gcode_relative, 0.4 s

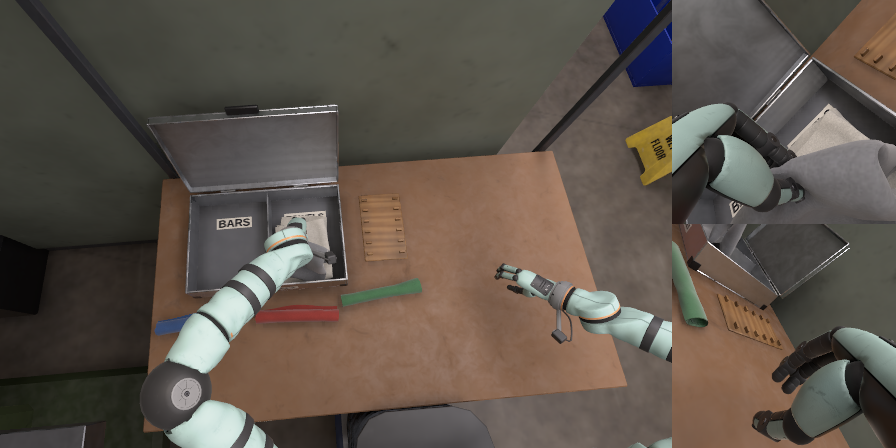R 456 -240 962, 24 24 -94, 67 66 34, 28, tips 13 19 104, 18 60 105, 3 59 105. L 574 246 1022, -13 -1 -99, -99 -1 13, 2, tips 7 -27 105, 18 -40 105, 2 -44 106. Base. Camera 296 191 1891, 34 -3 -94, -8 -100 0

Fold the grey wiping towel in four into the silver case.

T1 G91 G1 X0.0 Y0.0 Z0.0 A0.0 B0.0 C0.0 S28.3
T2 G91 G1 X33.1 Y0.5 Z-10.9 A0.1 B1.4 C0.0 S0.0
